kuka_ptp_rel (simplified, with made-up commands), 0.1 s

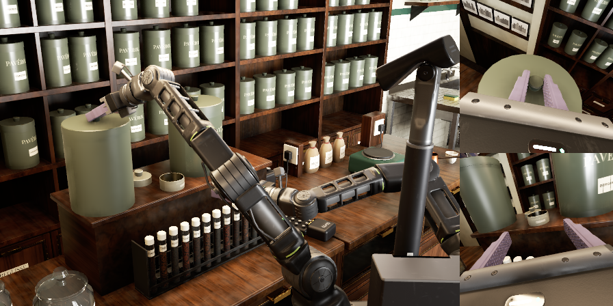R joints -17 64 59 105 12 -45 112, 389 426 304, 46 89 0, 89 -46 0, 102. L joints -63 -16 -78 50 116 -61 23, 352 794 538, 39 79 -47, 90 -44 0, 28. Torso joints 587. Camera -1006 340 907, 94 5 -33, 5 -100 0

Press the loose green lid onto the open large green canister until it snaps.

L: PTP_REL {A1 1.46, A2 -0.10, A3 1.11, A4 1.01, A5 -0.07, A6 0.46, A7 0.49}
L: GRIP(0.0)
